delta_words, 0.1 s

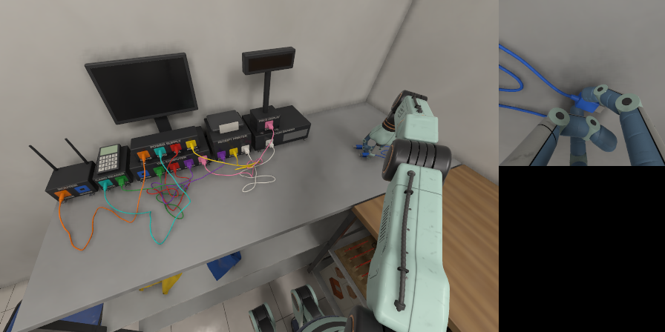R 524 586 621, -7 100 7, -100 -7 4, 22, tips 0 28 102, 14 0 144, -14 0 145. Base. Head -21 47. Camera 603, 0 73 68, 100 0 0

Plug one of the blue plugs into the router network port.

R left 4 up 9 near 3 close 15t500500500i475496486m524497487
